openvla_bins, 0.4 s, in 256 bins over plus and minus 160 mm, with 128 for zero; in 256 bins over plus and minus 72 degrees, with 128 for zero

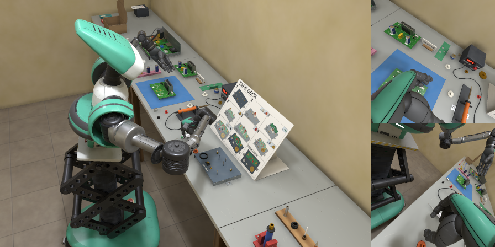R 8 68 1609, -5 77 63, -59 -53 60, 16, tips 15 25 124, 16 68 125, 6 44 75, -10 40 66, -21 39 60. L -99 -314 1917, 45 88 -15, -38 3 -92, 96, tips 15 12 123, 21 -106 124, 4 -106 125, -13 -107 122, -28 -104 102. Base. Camera 1096, 2 -80 -60

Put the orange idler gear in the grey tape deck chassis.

137 128 128 129 104 110 42 128 128 128 128 128 128 128 128 128 128 128 128 128 128 128 128 128 128 128 128 128 255 128 128 128 128 128 128 128 128 128 128 128 128 128 128 128 128 128 128
